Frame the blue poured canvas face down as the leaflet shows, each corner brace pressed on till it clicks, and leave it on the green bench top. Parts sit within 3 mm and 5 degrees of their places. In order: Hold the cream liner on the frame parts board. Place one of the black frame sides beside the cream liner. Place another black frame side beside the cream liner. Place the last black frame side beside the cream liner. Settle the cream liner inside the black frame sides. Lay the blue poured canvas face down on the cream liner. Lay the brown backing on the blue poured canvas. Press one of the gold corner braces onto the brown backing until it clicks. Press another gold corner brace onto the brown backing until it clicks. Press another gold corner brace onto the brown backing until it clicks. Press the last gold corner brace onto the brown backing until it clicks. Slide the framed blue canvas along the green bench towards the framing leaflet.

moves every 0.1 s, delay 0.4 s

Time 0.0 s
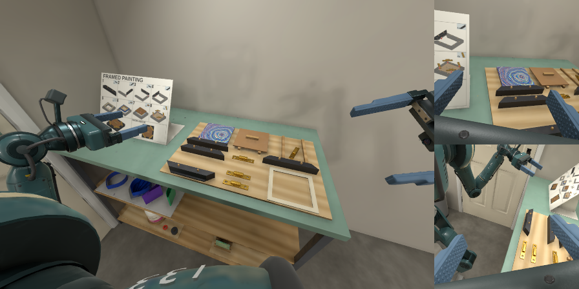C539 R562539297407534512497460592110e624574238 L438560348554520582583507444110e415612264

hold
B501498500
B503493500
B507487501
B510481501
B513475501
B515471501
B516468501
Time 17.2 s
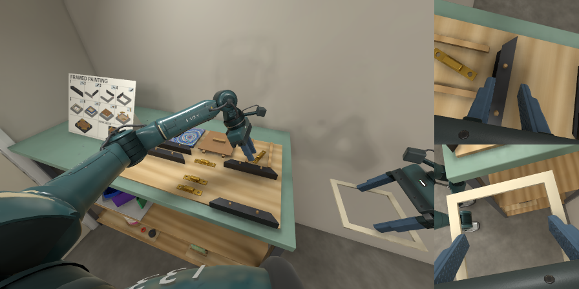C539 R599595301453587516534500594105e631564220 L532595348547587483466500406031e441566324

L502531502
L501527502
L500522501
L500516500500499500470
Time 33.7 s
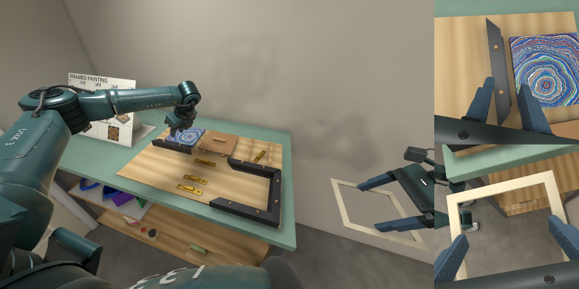C539 R599594301453587516534500594105e632564220 L457592381460586531561500579033e417539321

hold
L499514500500500500500
L498528499
L499533499
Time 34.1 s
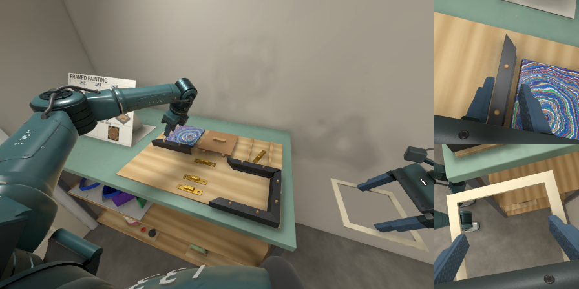C539 R599594301453587516534500594105e632564220 L448593383453586517533500594033e420540322

L499529499
L500523500
L500517500500500500483
L500509500
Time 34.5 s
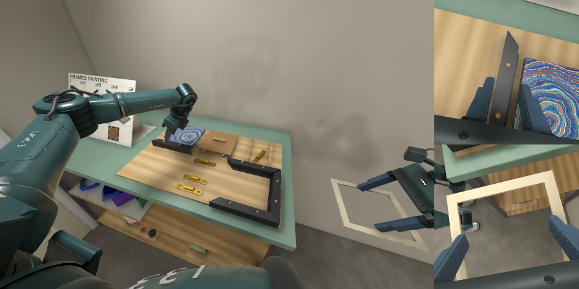C539 R599594301453587516534500594105e631564220 L448599383452586517533500594033e420543322

L501503500
hold
L500499500
L500490500
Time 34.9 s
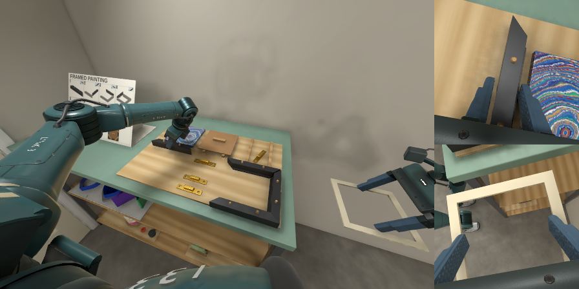C539 R599594301453587516534500594105e632564220 L448609383452586517533500594030e420547322

L502477499
L509465494500502500490
L517462488500507500500e496481498
L529473480500519500500e493485497
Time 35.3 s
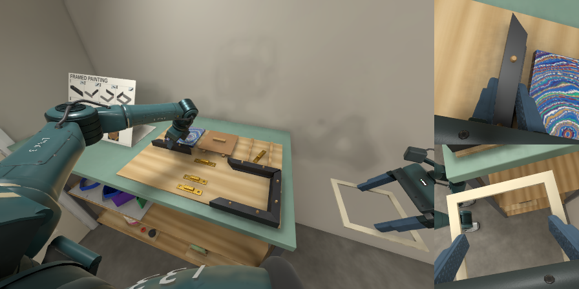C539 R599594301453587516534500594105e632564220 L448610383452586517533500594024e421548322

L539488473500532500500e491491496
L544497471500538500500
L546500471500539500500
L548501469499539500500
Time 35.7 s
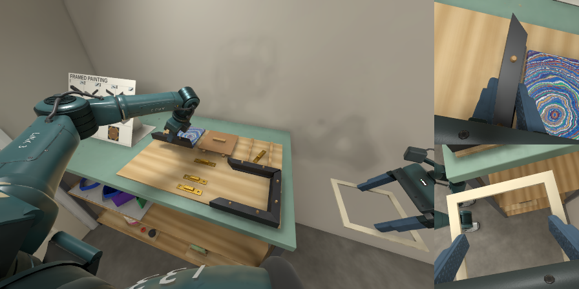C539 R599594301453587516534500594105e632564220 L452597380454586519538500593024e419542321

L549503467499539500500
L549505466500538499500e505499502
L550507466500538499500e510500504
L546507468500535500500e511501504
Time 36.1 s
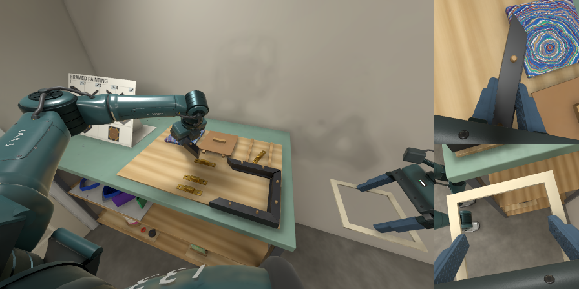C539 R599595301453587516534500594105e631564220 L470594368469586540579500561024e416540320

L541508470500531500500e512502505
L532506476499524500500
L523503483500517499500
L512504491500509499500
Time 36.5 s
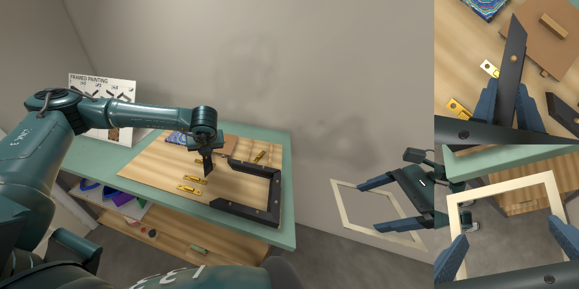C539 R599595301453587516534500594105e631564220 L492597354496586550600500507024e419541321

hold
hold
L499500500500500500500
L499500499
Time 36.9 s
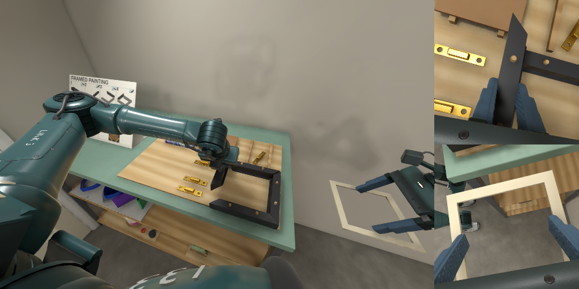C539 R599596301453587516534501594105e631564219 L506600343515586548595501470024e424542323

L495502491
L490505484499500501500
L492514487
L496522494
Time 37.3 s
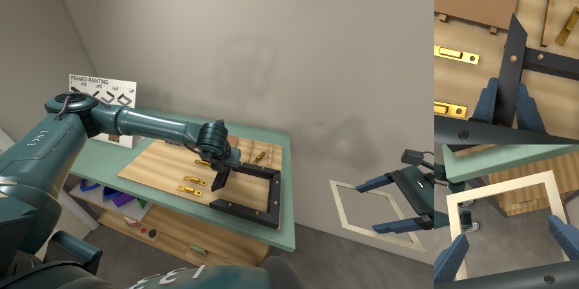C539 R599596301453587516534500594105e631564219 L507601343517586547594500467024e424543323

L499522498
L500516500
L502511499
L503507499
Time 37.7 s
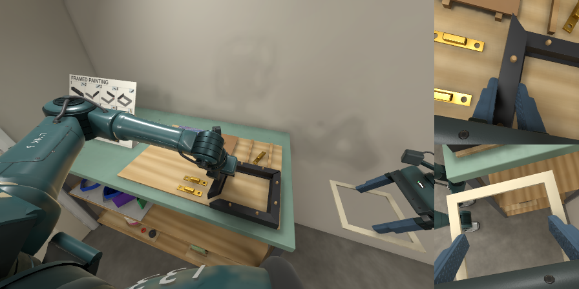C539 R599596301453587516534500594105e632564219 L505604338516587547594501467024e422544323

L502504499
hold
hold
L500501499499500500513
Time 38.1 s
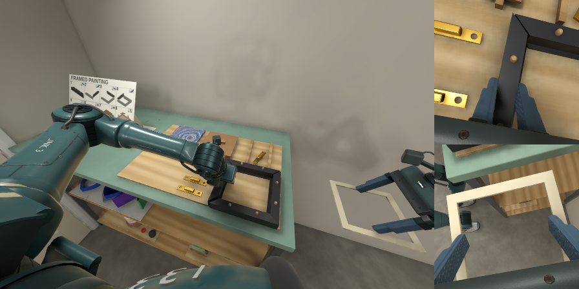C539 R599596301453587516534500594105e631564219 L505611337516587547594501467024e423549323

hold
hold
hold
R499500501 L500497501
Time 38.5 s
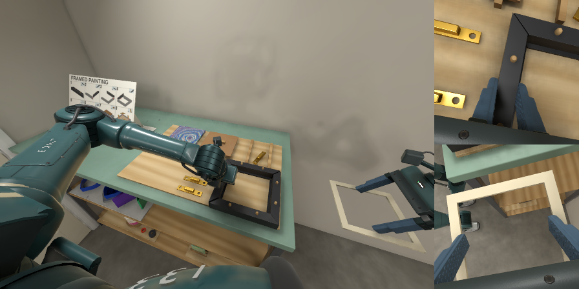C539 R599596301453587516534500594105e631564219 L505612337516587547594501467024e423549323

R491499504 L500487501e500491500
R481499508 L499475502e496483500
R468499513 L496465509
R457499517 L491462518501500500540
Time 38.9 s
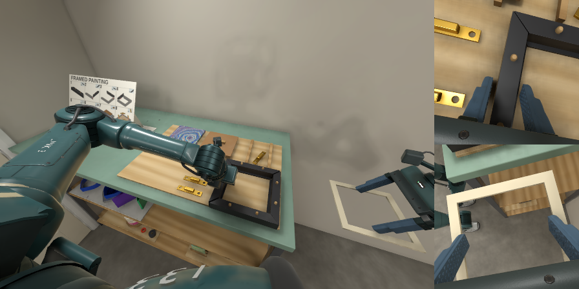C539 R599596301453587516534500594105e631564219 L505612337516587547594500467037e423549323

R452498520 L485472533503500498540
R449499521 L479487545506500497540
R449500521501499500500 L476494550508500497540
R449502520 L476496550508500498534e480499489
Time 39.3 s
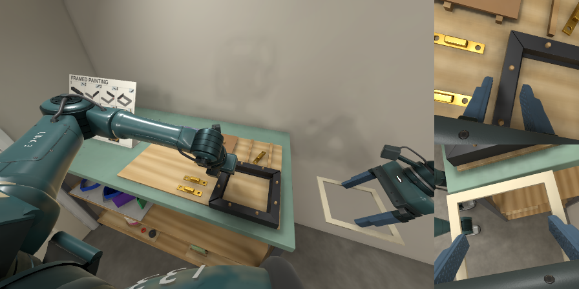C539 R588596306453587516534501594105e630567224 L504600340516587547594500467037e421543322

R449504520 L477496550508500497500
R450505521500500501500 L477497551508500497500
R450507521 L476500551508500497500
R451508520 L476501550507500497500
